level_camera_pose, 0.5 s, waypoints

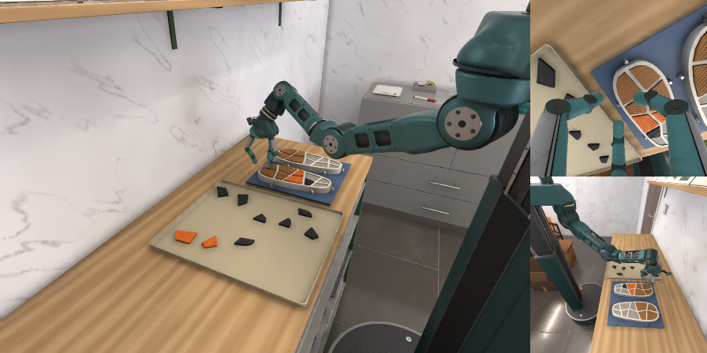R 3 524 992, 3 100 -6, 100 -2 9, 50, tips 0 -34 152, 29 17 152, -29 17 152. Base. Camera 622, 0 51 86, 100 -1 0
R501631498503600494600498509050t500500500i500500500m500500500 B500500500

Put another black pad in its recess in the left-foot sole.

R482642470500600500584500554051t500501501
